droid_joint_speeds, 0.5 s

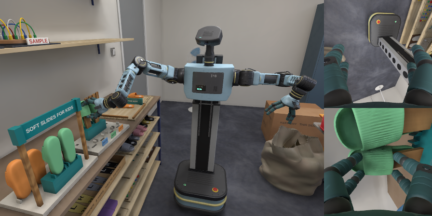R joints -54 133 21 75 -121 85 123, 509 -644 192, -5 -93 -36, 9 35 -93, 51, tips 19 -34 131, 19 34 131, -19 34 131, -19 -34 131. L joints 102 118 -93 123 -68 105 -78, 242 413 138, -13 -37 -92, 6 -93 36, 112, tips 19 66 131, 19 -66 131, -19 -66 131, -19 66 131. Torso joints 655. Base. Camera 1381 16 594, -90 -23 -37, -24 97 -2

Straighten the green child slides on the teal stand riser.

[-0.07, 0.11, -0.03, -0.03, -0.03, 0.10, 0.03, 0.68, 0.000, 0.000, 0.000, 0.000, 0.000, 0.000, 0.000, 0.000, 0.000, 0.000, 0.000, 0.000, 0.00, 0.00, 0.00, 0.00, 0.00, 0.00, 0.00, 0.00, 0.000, 0.000, 0.000, 0.000, 0.000, 0.000, 0.000, 0.000, 0.000, 0.000, 0.000, 0.000, 0.000, 0.000, 0.000, 0.000]
